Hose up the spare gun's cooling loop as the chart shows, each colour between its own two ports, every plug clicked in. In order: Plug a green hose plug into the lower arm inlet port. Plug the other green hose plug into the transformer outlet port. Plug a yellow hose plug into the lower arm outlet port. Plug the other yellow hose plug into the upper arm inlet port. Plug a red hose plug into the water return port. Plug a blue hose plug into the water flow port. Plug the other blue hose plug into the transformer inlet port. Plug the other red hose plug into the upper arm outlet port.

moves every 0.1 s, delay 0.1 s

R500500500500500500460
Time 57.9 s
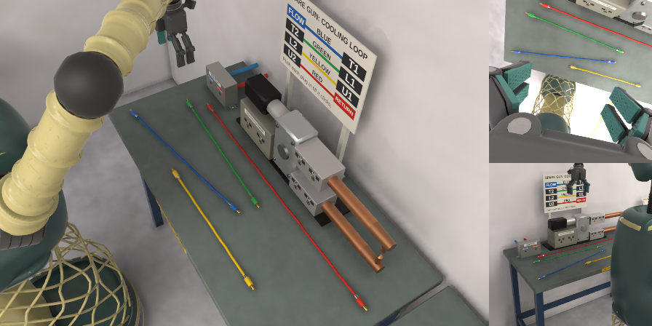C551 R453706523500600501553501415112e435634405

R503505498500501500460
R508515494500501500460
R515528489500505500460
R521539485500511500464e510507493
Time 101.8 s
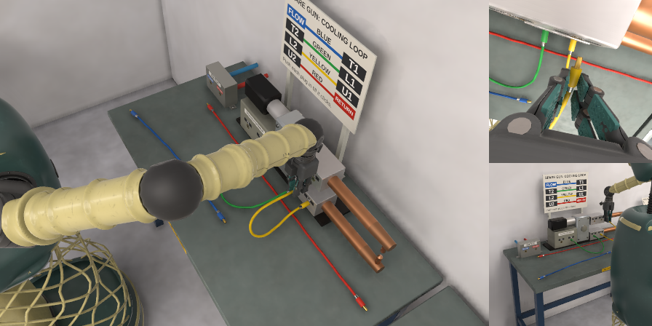C551 R544779457500600500552500414014e469673377

R502500509
R503500506
R503500503
hold
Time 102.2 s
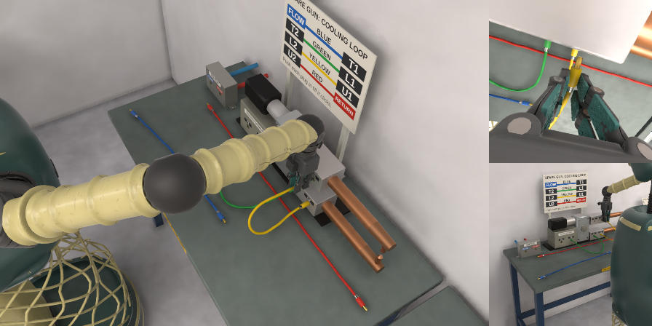C551 R546779461500600499552500414014e471673381

hold
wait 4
R499499501
hold
R499499500
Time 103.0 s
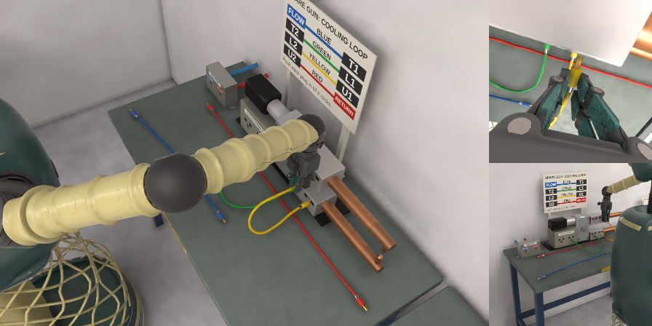C551 R546779461500600500552500414014e471674381

hold
hold
R501501501
R503502503
R504503504
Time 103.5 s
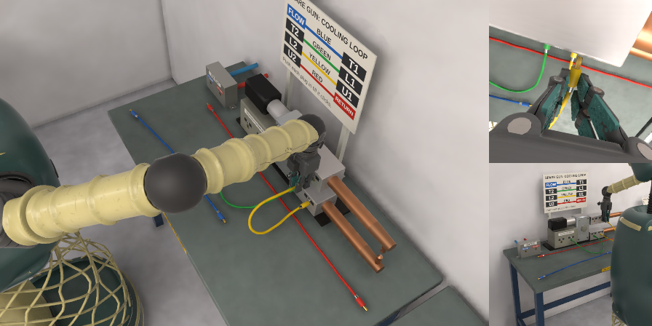C551 R546779461499600500552500414014e471674381

R504503504
R505501504
R507499505
R506500504
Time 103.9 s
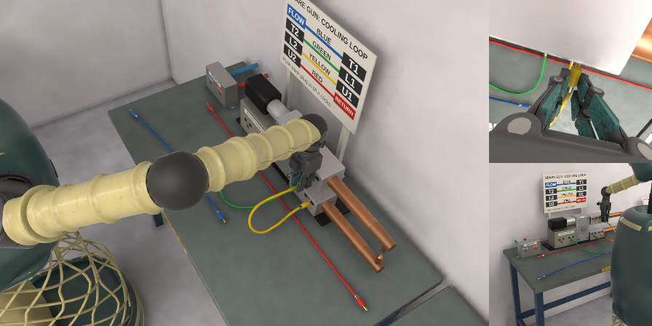C551 R548780462499600499551500414014e472675383

R503501502
hold
hold
R504500503
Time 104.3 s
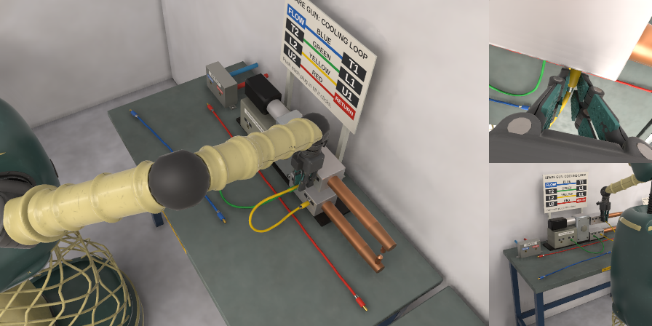C551 R549780463500600500551500414014e472675384

R507500505500500499500e504506503
R510501506501500498500e504506502
R511501507
R510501506
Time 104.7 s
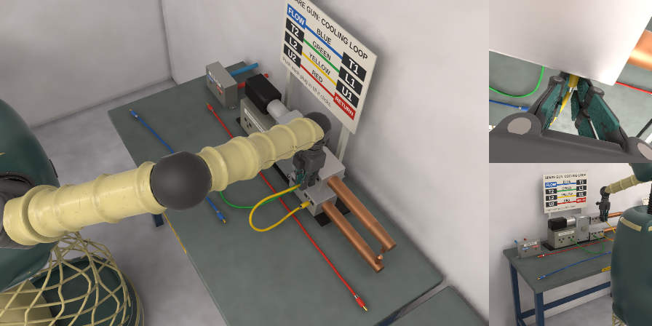C551 R551780464499600500552500414014e473677385

hold
R506501503
R503500502501500498500
R500500501
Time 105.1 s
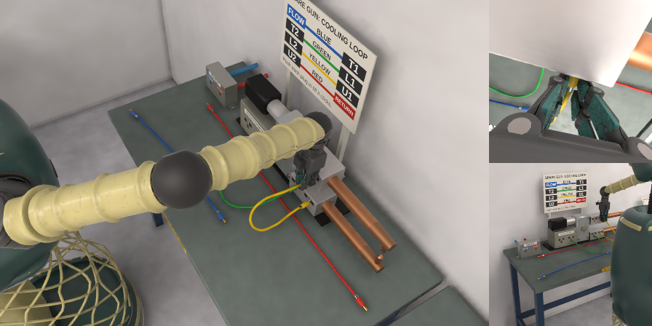C551 R551780464499600500551500414014e473677386

R498500499500499499500
R498500500500499500500
hold
hold
R498500500500500500521
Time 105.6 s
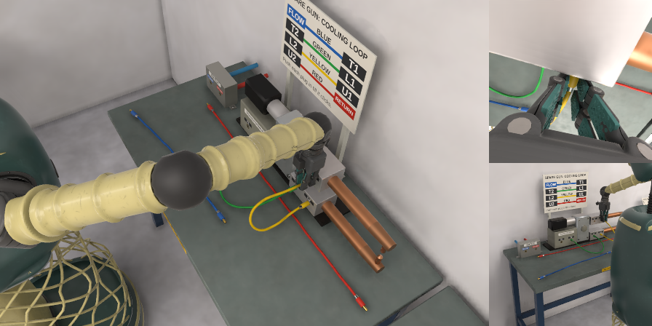C551 R551780464500600500552500414014e473676385

hold
hold
hold
hold
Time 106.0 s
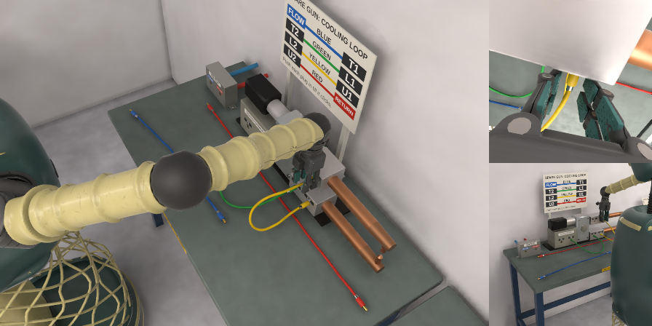C551 R550780464500600500551500414036e473676385

hold
R497493500
R492483498
R481481506500499500500
R466490522500497500500e492487503
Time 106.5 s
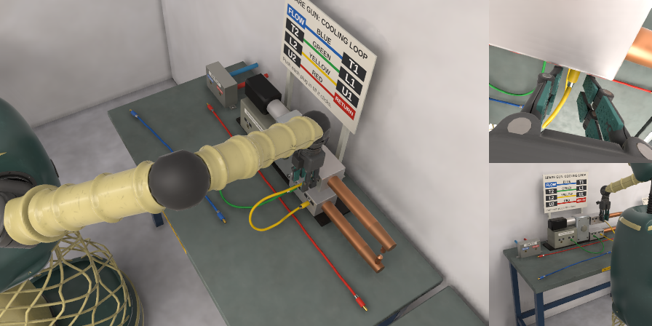C551 R549777463500600500552500414036e471674383

R456501537500492500500e494489511
R453510544500486500500e498492519
R453514547500481501500e501496524
R454515549500479501500e503501529
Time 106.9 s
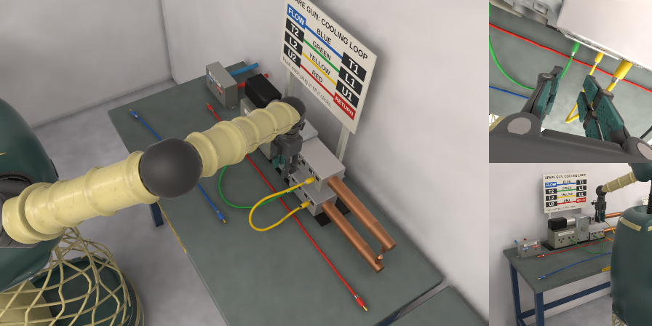C551 R532776477500600500562500421036e468669388

R458516552500478501500e505504533
R461516555500477500500e506507537
R463516556501477500500e506509540
R464516556501477501500e505511542
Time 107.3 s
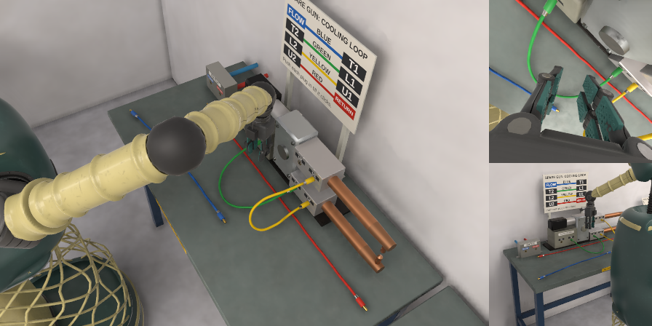C551 R513783500500600499584499446036e470670403

R465516558501477501500e504513545
R466516558501477500500e503515546
R466516558501477500500e502517547
R467516558501478500500e500518548
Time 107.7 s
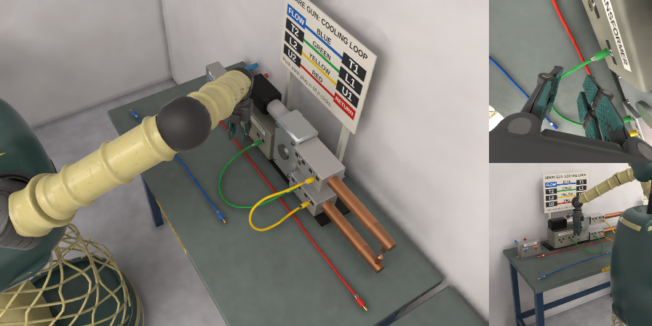C551 R497790525500600499598500479036e471675423

R468517559501478500500e498521550
R471516560501477500500e496524550
R475516561501477500500e494528551
R478515561501478500500e492530551
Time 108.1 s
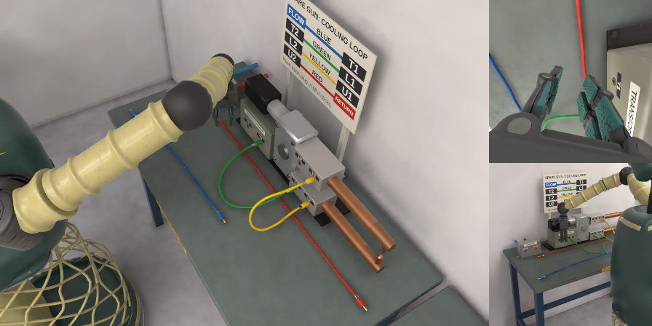C551 R483797550500600499599500513036e470684445

R482515558501480500500e491531548
R485514553501482500500e490530542
R488515544501486500500
R491516535501491500500
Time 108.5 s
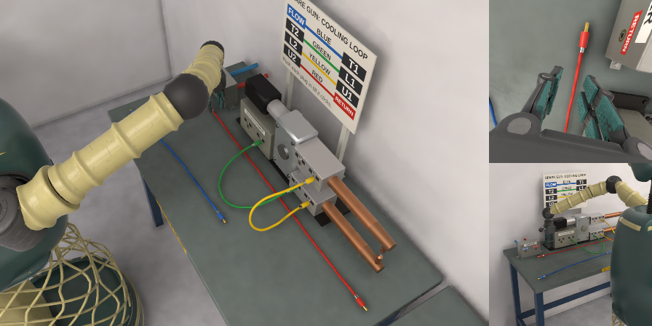C551 R474804575500600499590501543036e465697466

R494516524501495500500
R498516511501498499500
R501512502
R501505499
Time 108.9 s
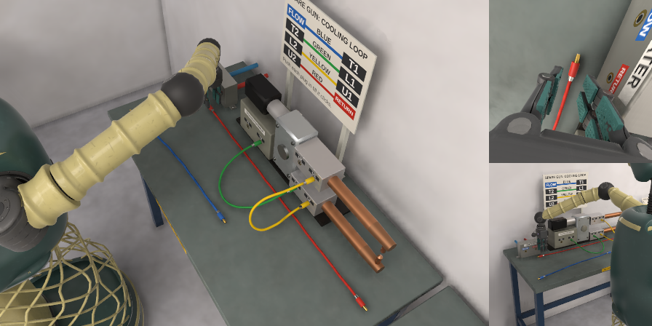C551 R471811586500600499586501551036e462706477

hold
hold
hold
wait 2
R501500500
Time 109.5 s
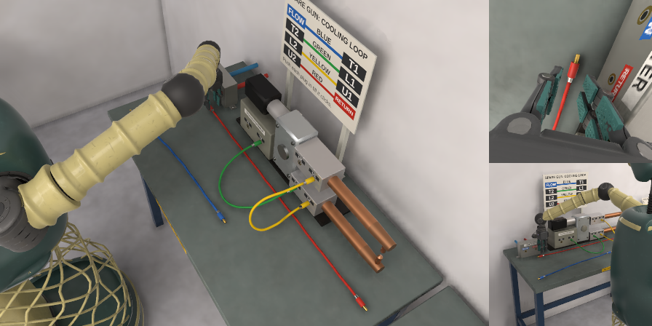C551 R471813586500600500586500551036e462706477

hold
hold
hold
R499509499500499500500
R499517499
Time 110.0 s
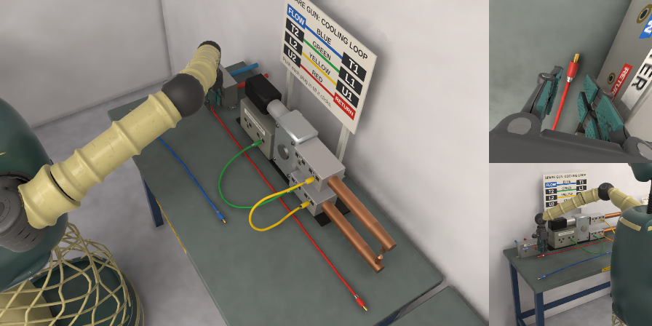C551 R471813586500600500586500551036e462706477

R500519500e503513502
R500516500
R500513500
R499509500
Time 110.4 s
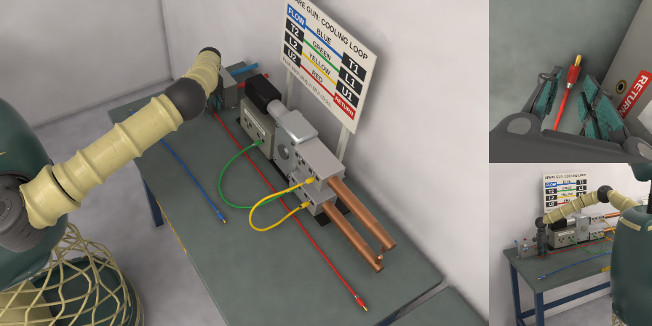C551 R471820586500600500586500552036e463711478

R499504500
hold
hold
hold
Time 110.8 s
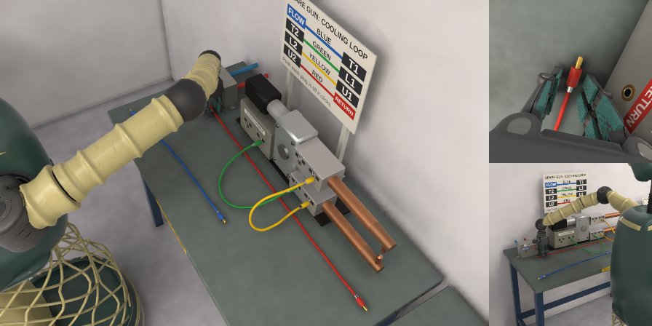C551 R471823586500600500586500552036e463712478

hold
hold
R499500501
hold
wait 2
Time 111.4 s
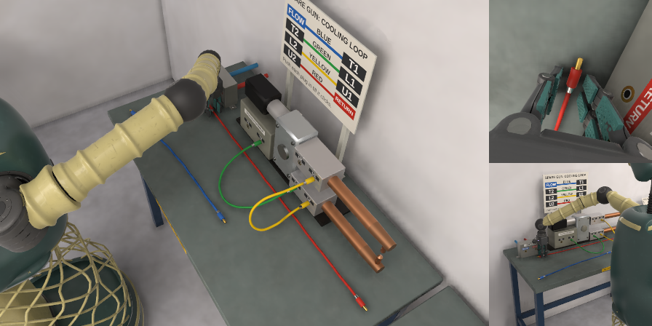C551 R471823586500600500586500552036e462712479

R500500500500500500464
hold
hold
hold
R499498499
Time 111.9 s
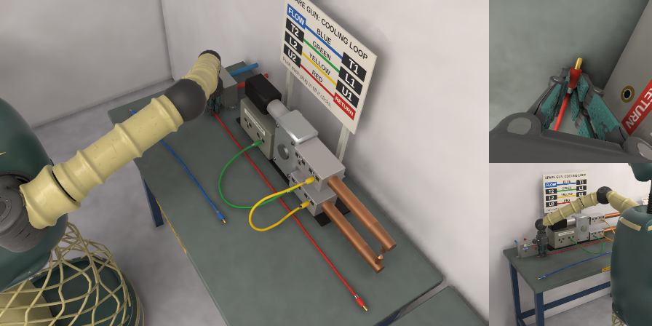C551 R471823586500600500586500552014e462712479

R494490496
R488483493500501500500
R486480492500506500500
R487482494500513500500
